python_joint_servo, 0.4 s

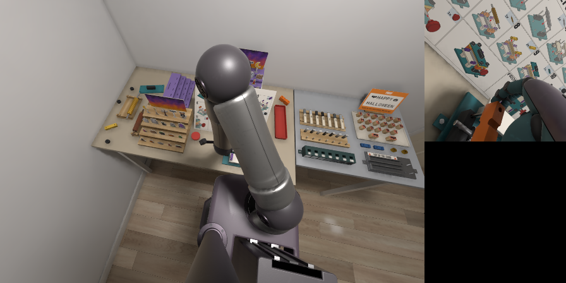R joints -48 47 -7 133 55 -34 -15, 364 145 115, 0 -21 -98, 100 1 -1, 67, tips 15 6 124, 23 88 125, 6 88 125, -10 43 56, -22 42 50. Torso joints 867. Base. Camera 2 168 880, 42 8 -90, 19 -98 0
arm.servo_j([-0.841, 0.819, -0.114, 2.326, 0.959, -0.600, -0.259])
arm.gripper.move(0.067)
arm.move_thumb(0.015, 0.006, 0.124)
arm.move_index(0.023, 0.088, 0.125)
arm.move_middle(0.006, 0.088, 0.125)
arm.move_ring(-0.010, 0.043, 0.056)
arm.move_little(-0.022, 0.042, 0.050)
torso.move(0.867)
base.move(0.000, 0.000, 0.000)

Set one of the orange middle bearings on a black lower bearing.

arm.servo_j([-0.834, 0.868, -0.098, 2.307, 0.937, -0.623, -0.225])
arm.gripper.move(0.053)
arm.move_thumb(0.016, 0.022, 0.123)
arm.move_index(0.023, 0.080, 0.125)
arm.move_middle(0.006, 0.080, 0.124)
